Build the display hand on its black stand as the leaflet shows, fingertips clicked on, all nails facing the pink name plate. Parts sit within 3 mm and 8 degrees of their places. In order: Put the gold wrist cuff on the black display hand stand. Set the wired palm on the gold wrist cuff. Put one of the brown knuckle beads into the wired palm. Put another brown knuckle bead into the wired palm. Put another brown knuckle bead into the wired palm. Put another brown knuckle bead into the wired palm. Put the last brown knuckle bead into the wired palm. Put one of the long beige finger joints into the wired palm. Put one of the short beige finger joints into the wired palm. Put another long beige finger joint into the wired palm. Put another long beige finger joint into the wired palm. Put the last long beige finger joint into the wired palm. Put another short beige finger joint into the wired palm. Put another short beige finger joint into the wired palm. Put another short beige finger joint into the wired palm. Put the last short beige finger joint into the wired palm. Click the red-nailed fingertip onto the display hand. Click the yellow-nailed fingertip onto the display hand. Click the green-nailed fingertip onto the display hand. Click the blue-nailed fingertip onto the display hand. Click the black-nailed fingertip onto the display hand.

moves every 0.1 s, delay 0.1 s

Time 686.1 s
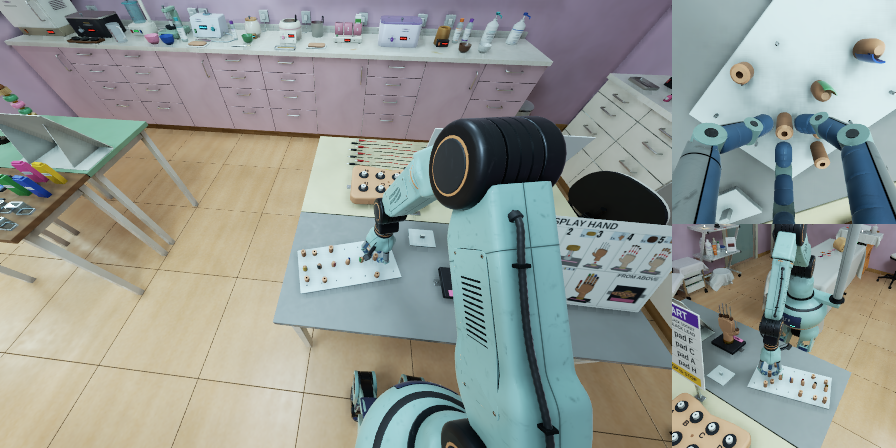C553 R536675350499600500459500591023t500481646i517510646m483509646e544539305

Rt500504500i496498500m504498500
Ri496498500m504498500
Rt500504500
Rt500501499i497498498m503498498
Rt500504497i492495495m508496495
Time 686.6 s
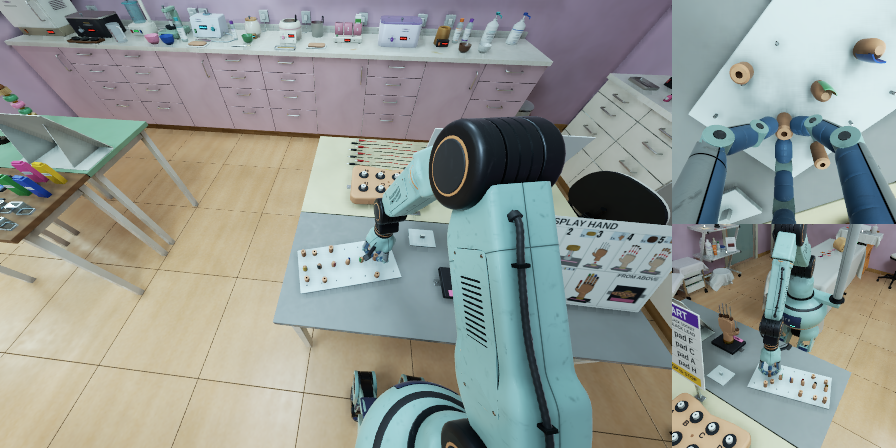C553 R536676350499600500459500591015t500485646i513508647m487508647e544539305

Rt500508496i488493493m512493493
Rt500508496i489494494m511494494
hold
Rm510495495
hold
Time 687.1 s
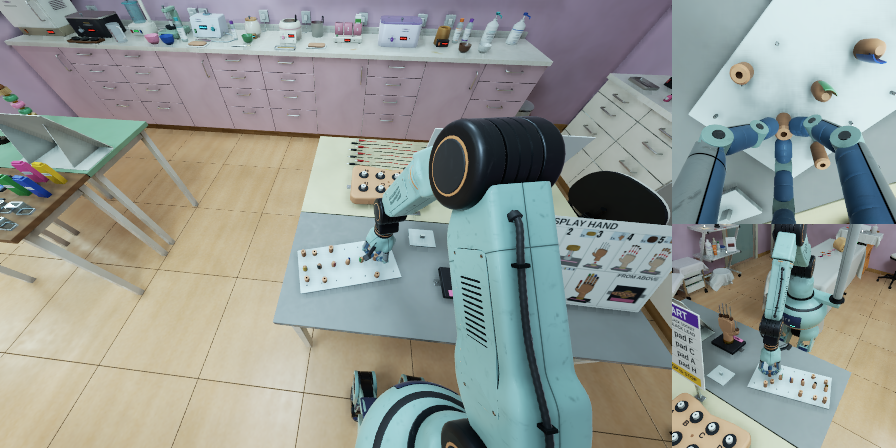C553 R536676350499600500459500591012t500485645i512507646m488506646e544539305

hold
R500494500
R501487500
R507479497
R516472494
R528468489
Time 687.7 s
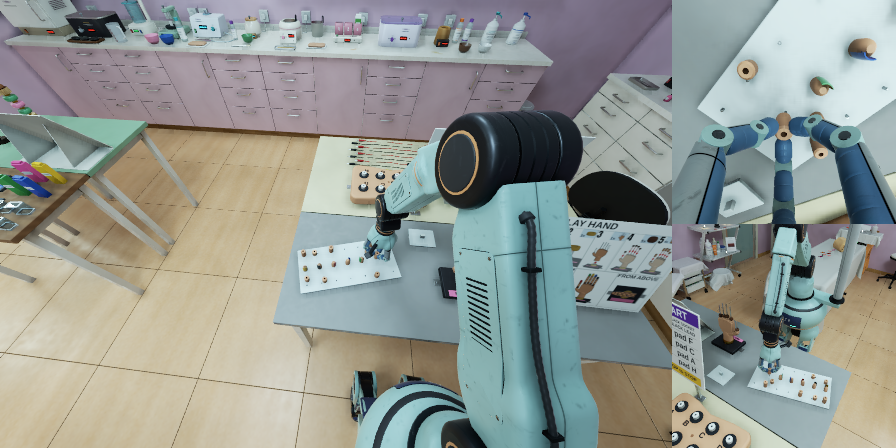C553 R537670350499600500459499591012t500485645i512507646m488506646e545536302

R537466486
R541466484
R541466484
R540467485499500499500
R540467485
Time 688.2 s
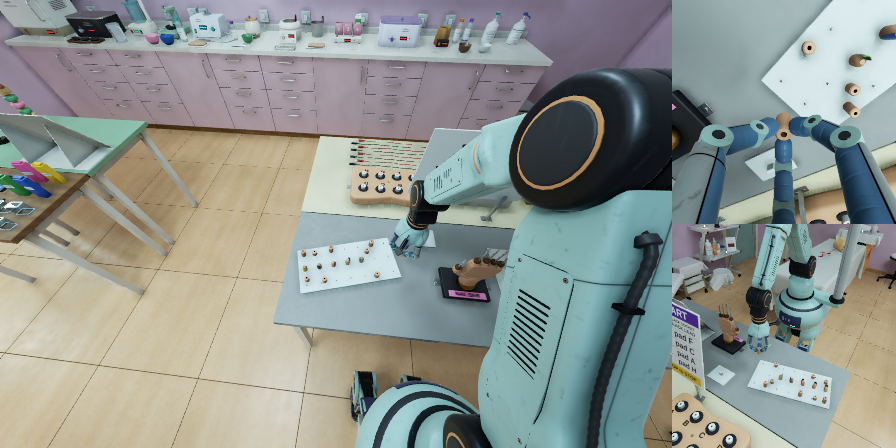C553 R556652343499600501459499591012t500485645i512507646m488506646e555522289

R541467484
R541469484
R543472484
R542476484
R537483485
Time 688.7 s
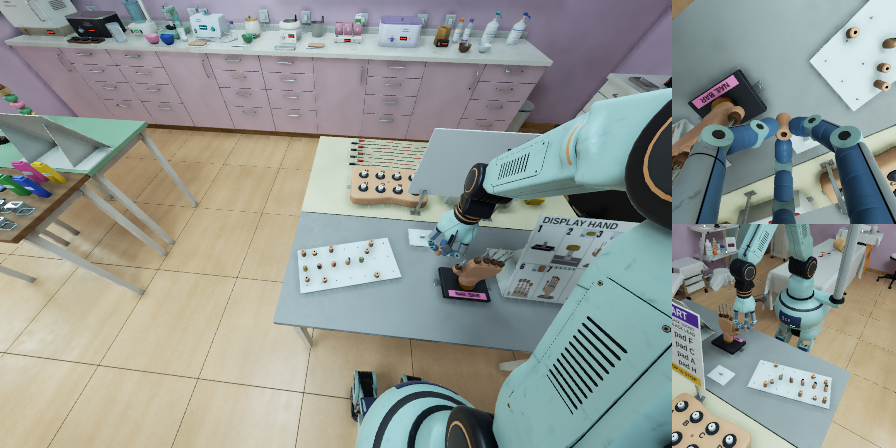C553 R578635334499600501459499591012t500485645i512507646m488506646e562512274

R532490488
R523495492
R513498496
R506500498
hold
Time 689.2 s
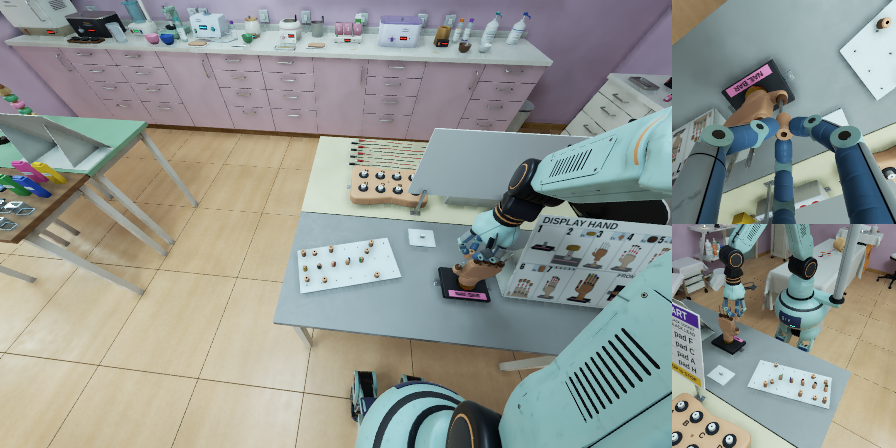C553 R593630328500600500459500591012t500485645i512507646m488506646e565510269

hold
hold
R500504500
R500509500499501501500
R500512500
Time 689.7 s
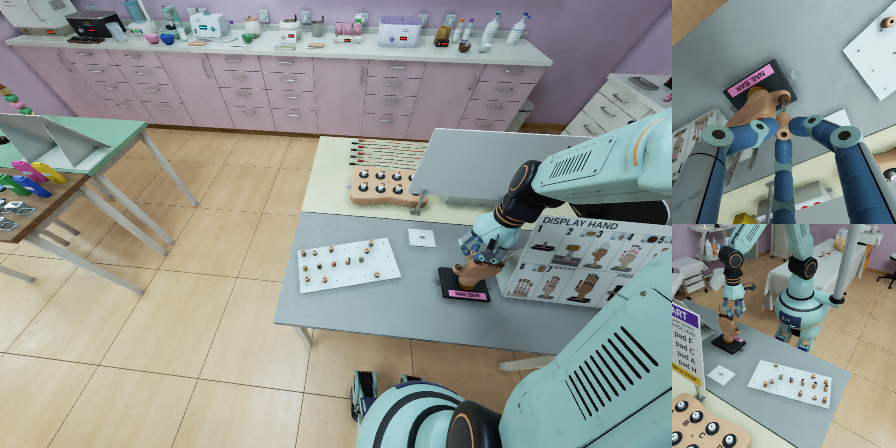C553 R594631328500600500459500591012t500485645i512507646m488506646e566511269

R500514501
R500518500
R500522500
R500519500
R500514500t500505497i492495495m507496496
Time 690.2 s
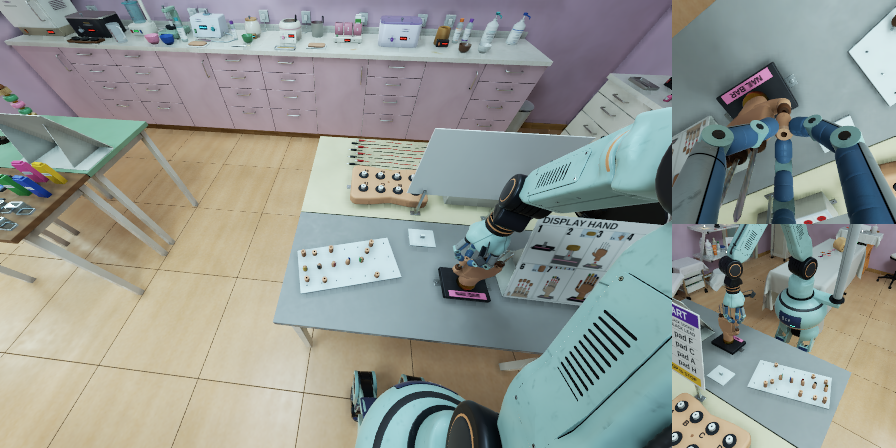C553 R594639328499600499460501592012t500485645i512507646m488506646e568514275

R500507500t500502499i497498499m502499499
Rt500499500i501501500m499501500
Rt500497500i503502500m497502500
Rt500496500i503502500m497502500
hold
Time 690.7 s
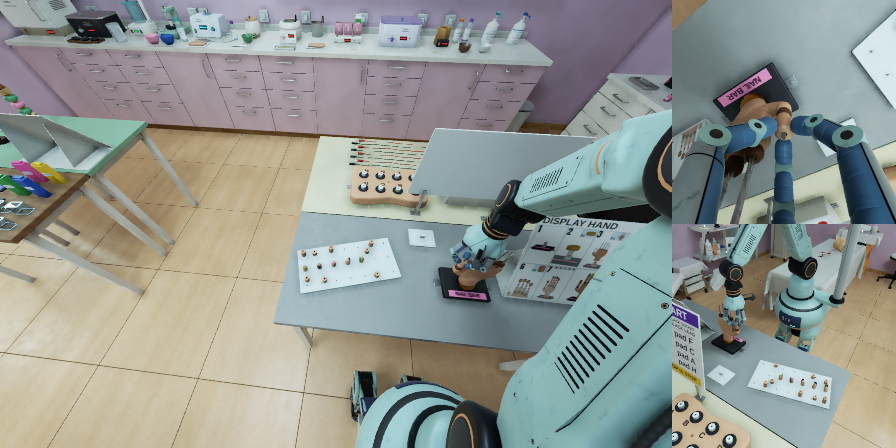C553 R594643328499600499460500592016t500484645i514508646m486507646e569516277

Ri503502500m497502500
Rt500498500
Rt500498501
Ri501501501m499501501
Rm499501501
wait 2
R500495500
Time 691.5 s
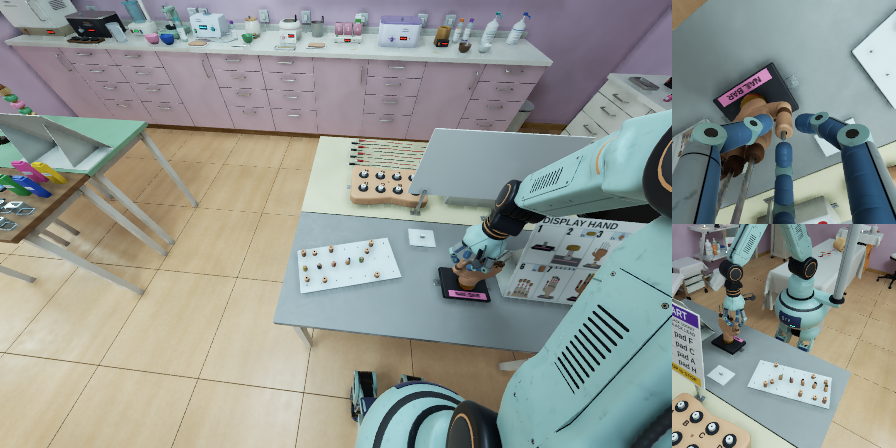C553 R594643328499600499460500592026t500479646i518511647m482510647e569516277

R499489500
R496485500500499500500
R491486501
R481498502500497500500
R471512503500494500500
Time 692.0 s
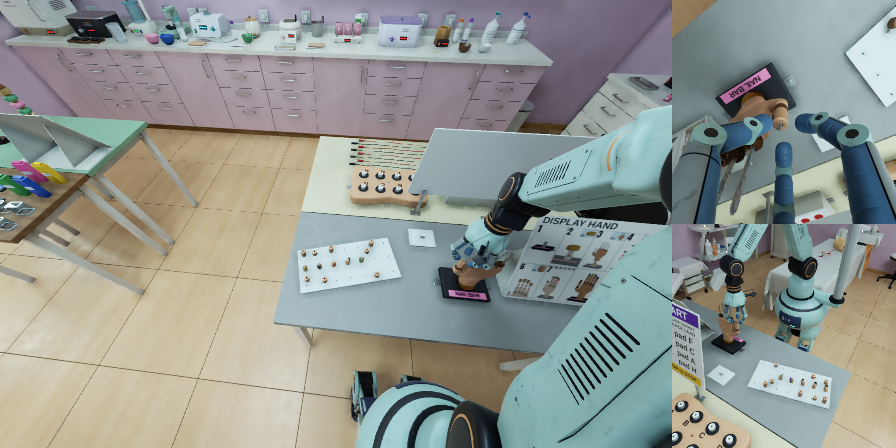C553 R592638328499600499459500591026t500479646i518511647m482511647e567513274

R462522504500491500500
R457527505501488500500
R453529504501486500500
R452528504501485501500
R453528505500485501500
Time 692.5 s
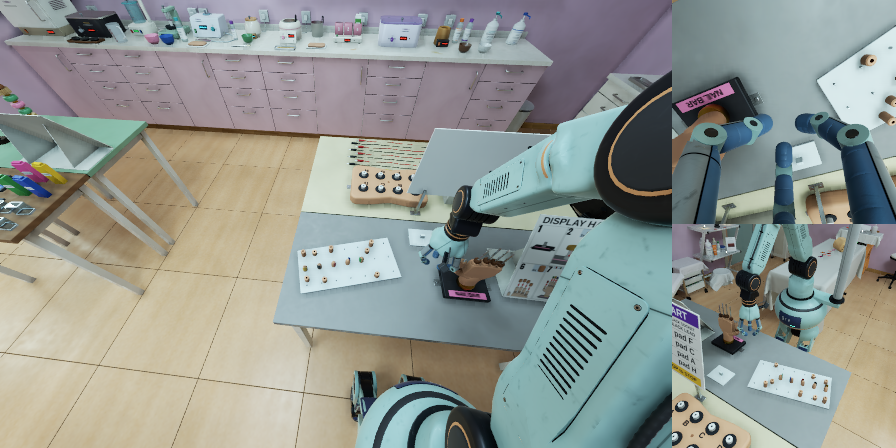C553 R571649330500600500443501582026t500479646i518511647m482511647e561516281

R453529505500484501500
R453528505501485500500
R456526504501488500500
R461523503500491501500
R469519503500494501500
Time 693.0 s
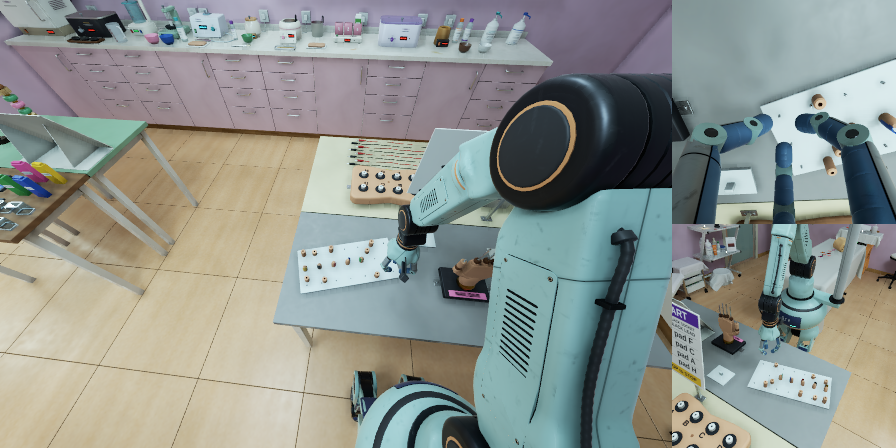C553 R546664333501600500423501564026t500479646i518511647m482511647e550525293

R480512502501496501500
R488507501
R495503500
R498501500
hold
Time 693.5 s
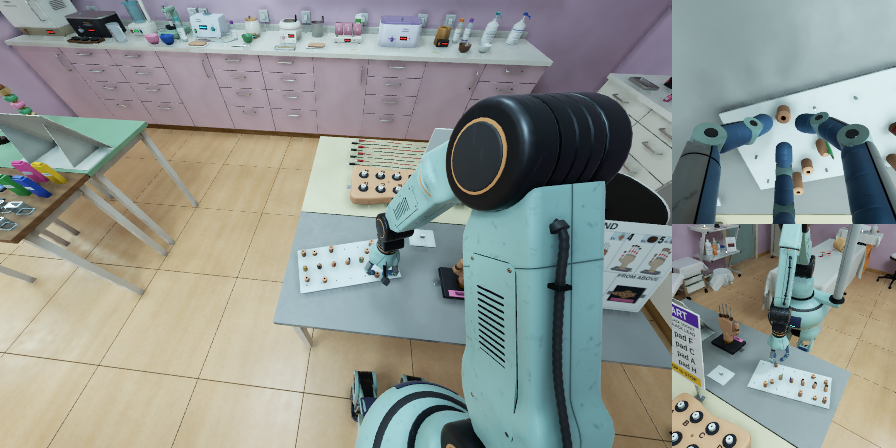C553 R535670334500600500419500558026t500479646i518511647m482511647e544530297

hold
R501504500
R501508500
R501514500
R501517500
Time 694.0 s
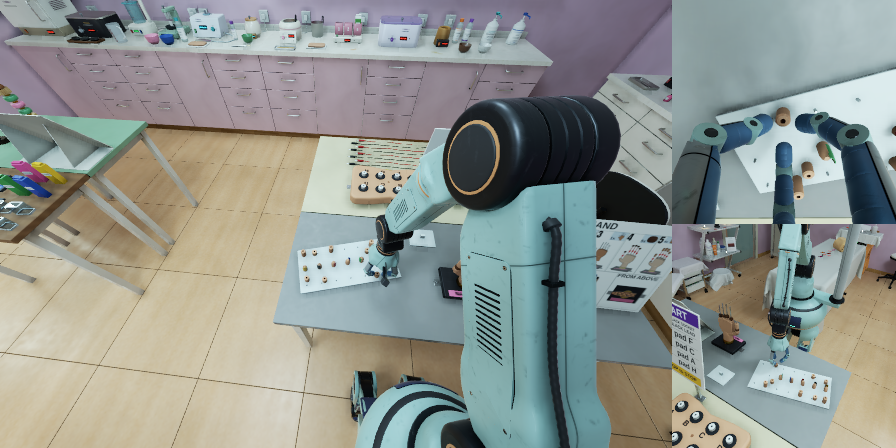C553 R535672334500600500419499559026t500479646i518511647m482511647e544531298

R500514500
R500508500
R500504500
hold
R500500500
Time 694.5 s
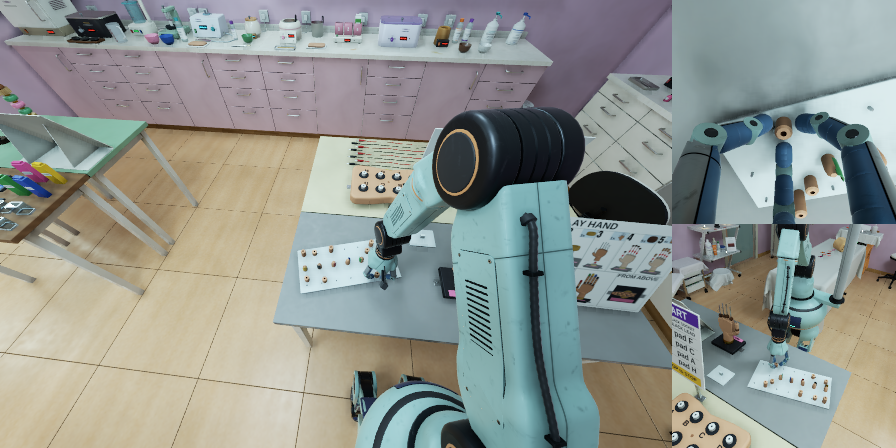C553 R535678334500600500419500559026t500479646i518511647m482511647e543535302

Rt500505500i495497500m505497500
hold
Ri495497500
R500501500t500505500i496498499m504498499
Rt500503499i495497498m504498498
Rt500506497i491495495m508495495
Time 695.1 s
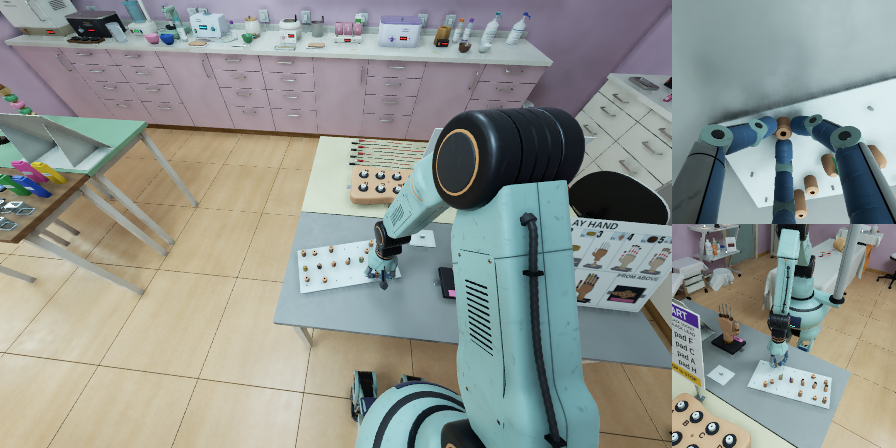C553 R535678334500600500419499559016t500483646i514508647m486508647e543535302

Rt500508495i487492492m512493493
Ri488493493
Rt500508496i489493494
Rm510494495
hold
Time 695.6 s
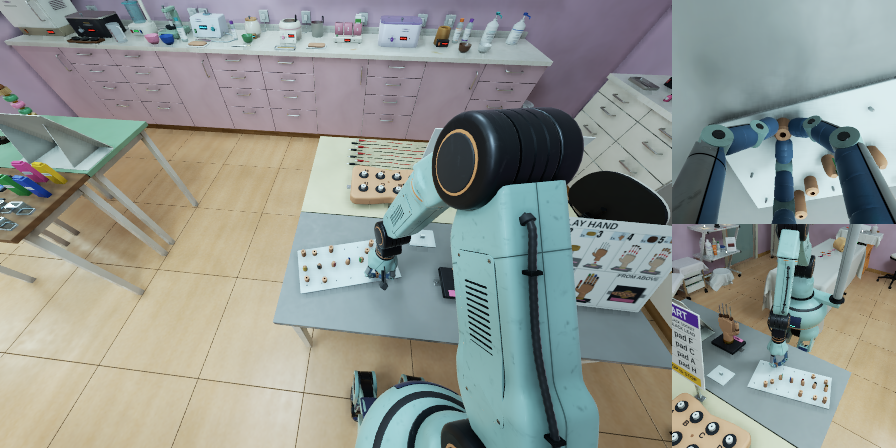C553 R535679334500600500419499559012t500485646i511507646m488507645e543536302

hold
R500494500
R501488500
R506479499499500500500
R513471498
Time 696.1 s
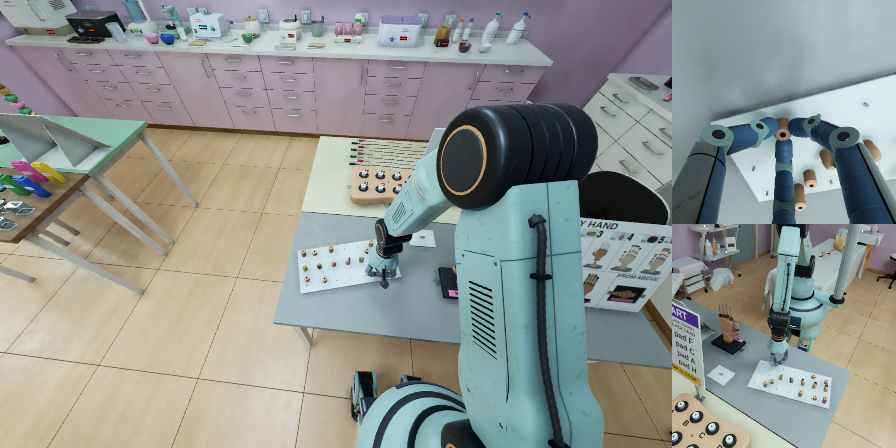C553 R536675334500600500419500558012t500485646i511507646m488507646e543534301

R524466497
R532464497
R536462497
R537462497
R536462497
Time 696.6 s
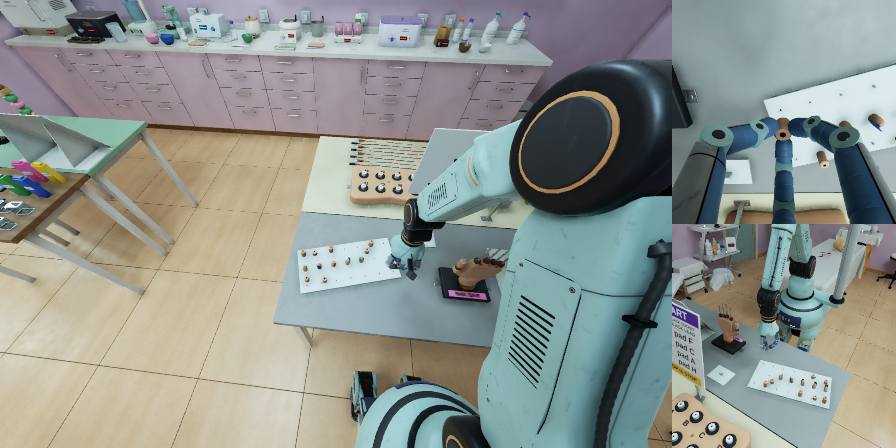C553 R551655332499600500419499559012t500485646i511507646m488507646e552521288

R536463496
R536463496
R536462497
R537462497
R537462497
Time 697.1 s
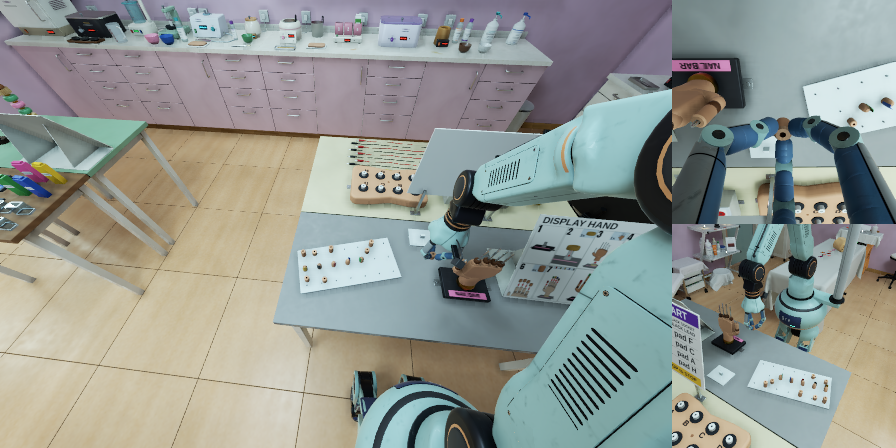C553 R571635330499600500419499559012t500485646i511507646m488507646e559511272

R537462497i490493494m510493494
R537464496
R539466496
R541469496
R545475496
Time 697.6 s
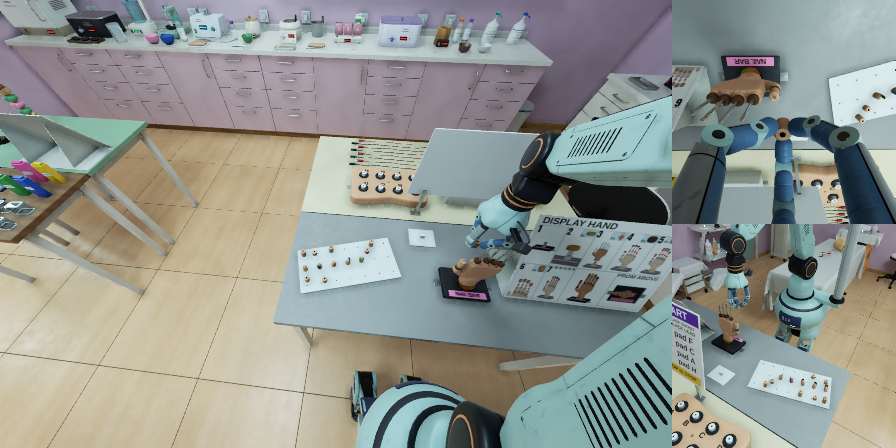C553 R589617328499600500419499558012t500485646i511507646m488507645e561507261

R548483496
R548497495
R543510495
R531520497
R517524499
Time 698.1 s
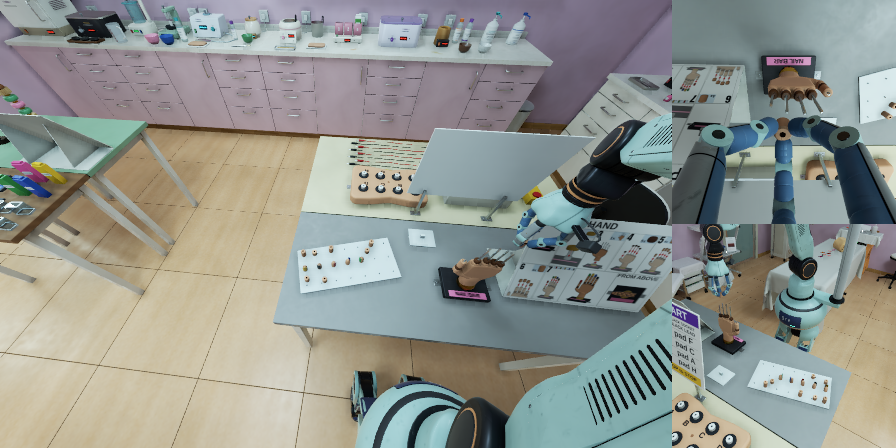C553 R616612325499600500419499558012t500485646i511507646m488507645e569509264

R506520499
R502513499
R500506500t500509496i491492494m509493495
hold
hold
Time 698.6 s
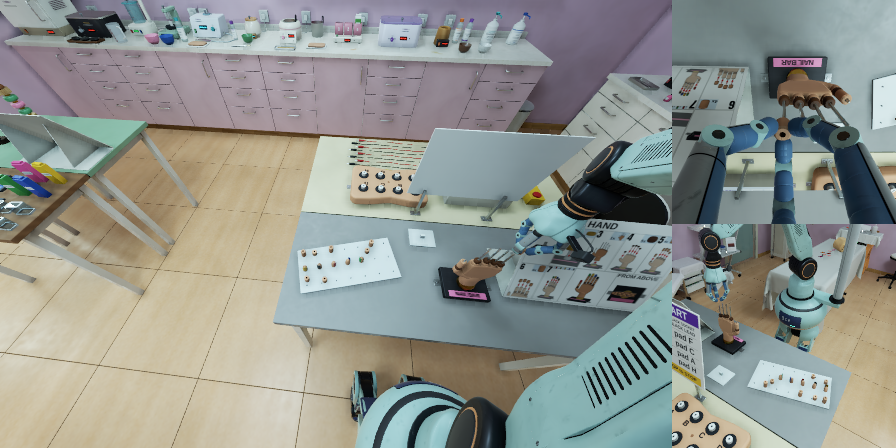C553 R619619325500600500419500558012t500485646i511507646m488507645e573512268

hold
R499504501499500499500
R499508502
R499510501
R499511500
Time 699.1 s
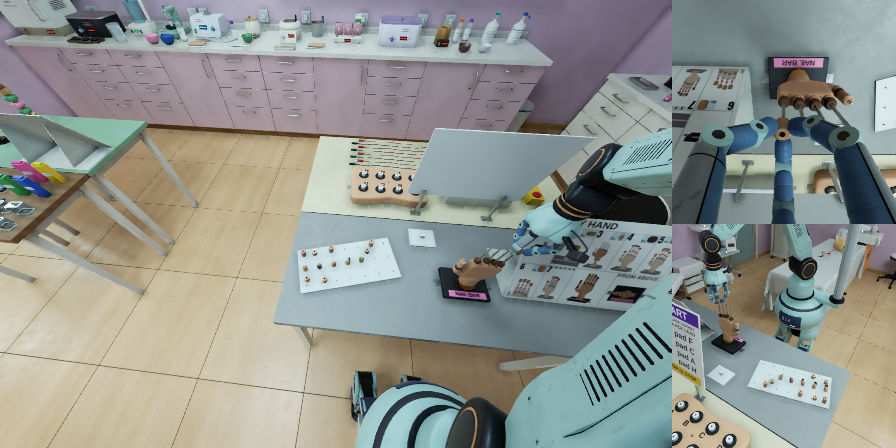C553 R619622326501600499419501558012t500485646i512506646m488506646e573512269

R500514500
R500518500
R500522500
R499523500499500499500
R500517500
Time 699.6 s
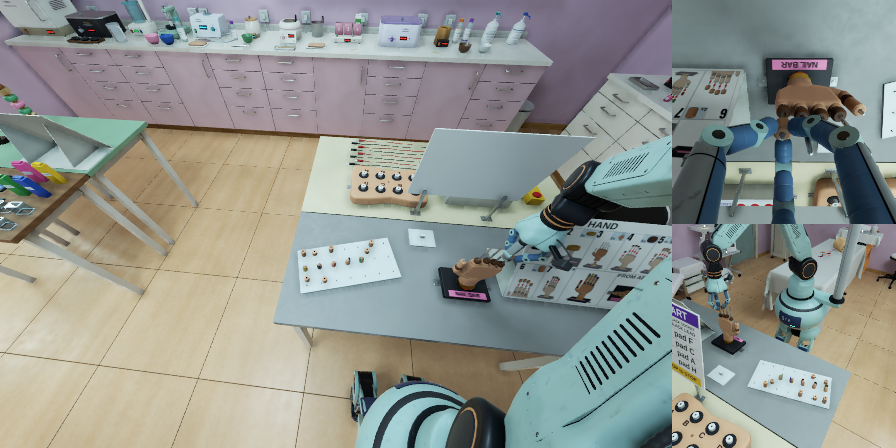C553 R618630326501600499419501559012t500485646i512506646m488506645e576515273

R500511500500500500500t500507496i493495496m507495496
R500505500t500502499i498498499m502498499
Rt500499500i501501500m499501500
Rt500497500i503502500m497502500
Rt500496500i504502500m496502500
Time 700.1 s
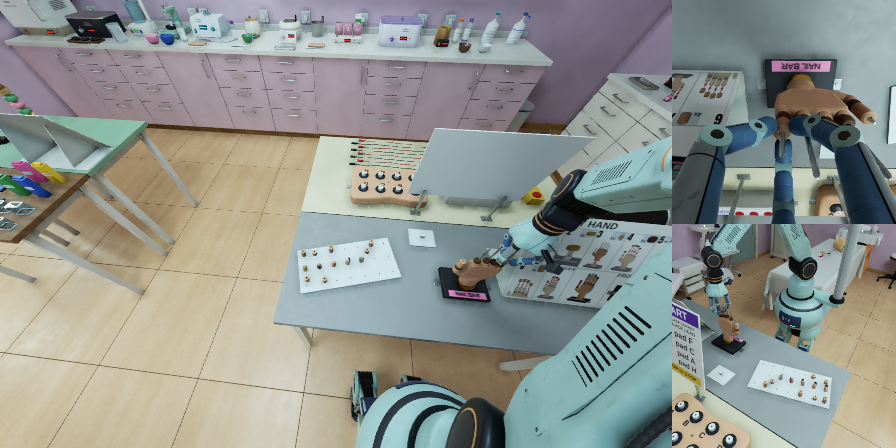C553 R618635326501600498419502559015t500483646i513507646m487507646e577517275

hold
Rt500499500i503502500
Rm498501500
Ri502501500m499501500
Rt500499500i501501500
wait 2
R500495500
